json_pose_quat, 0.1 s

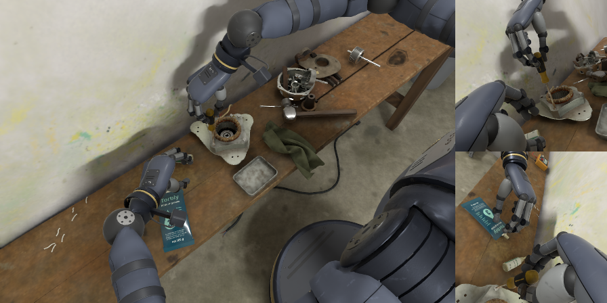R 533 140 196, 4 -4 -100, 24 97 -3, 15, tips 15 30 125, 24 60 126, 6 60 125, -10 42 59, -21 40 53. L 484 263 126, 8 -56 -82, -66 59 -47, 31, tips 15 -24 125, 24 -69 126, 6 -69 125, -10 -40 66, -21 -39 59. Base. Camera 137 405 783, 41 -33 -85, -66 -75 -3
{"right": {"position": [0.533, 0.140, 0.196], "rotation": [0.020, 0.121, 0.992, -0.017], "gripper": 0.015, "thumb": [0.015, 0.030, 0.125], "index": [0.024, 0.060, 0.126], "middle": [0.006, 0.060, 0.125], "ring": [-0.010, 0.042, 0.059], "little": [-0.021, 0.040, 0.053]}, "left": {"position": [0.484, 0.263, 0.126], "rotation": [0.067, 0.350, -0.888, 0.291], "gripper": 0.031, "thumb": [0.015, -0.024, 0.125], "index": [0.024, -0.069, 0.126], "middle": [0.006, -0.069, 0.125], "ring": [-0.010, -0.040, 0.066], "little": [-0.021, -0.039, 0.059]}, "base": [0.000, 0.000, 0.000]}

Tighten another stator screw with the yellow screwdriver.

{"right": {"position": [0.533, 0.140, 0.198], "gripper": 0.000, "thumb": [0.016, 0.038, 0.123], "index": [0.023, 0.056, 0.125], "middle": [0.006, 0.056, 0.123], "ring": [-0.010, 0.043, 0.058], "little": [-0.021, 0.041, 0.053]}, "left": {"position": [0.484, 0.264, 0.126], "thumb": [0.014, -0.023, 0.125]}}
